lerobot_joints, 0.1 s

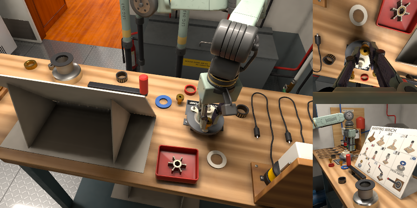R joints -75 104 80 89 77 100 -33, 696 266 93, 0 0 -100, 30 -96 0, 22. Torso joints 618. Base. Camera 1083 185 587, -63 -10 -77, -18 98 2
{"j1.pos": -75.4, "j2.pos": 103.5, "j3.pos": 79.8, "j4.pos": 88.9, "j5.pos": 76.7, "j6.pos": 100.1, "j7.pos": -33.0, "grip.pos": 19, "t1.pos": 617.8, "forward.pos": 0.0, "left.pos": 0.0, "turn_left.pos": 0.0}

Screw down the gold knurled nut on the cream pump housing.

{"j1.pos": -75.3, "j2.pos": 103.5, "j3.pos": 79.8, "j4.pos": 88.5, "j5.pos": 76.3, "j6.pos": 100.0, "j7.pos": -4.1, "grip.pos": 0, "t1.pos": 617.8, "forward.pos": 0.0, "left.pos": 0.2, "turn_left.pos": 0.0}
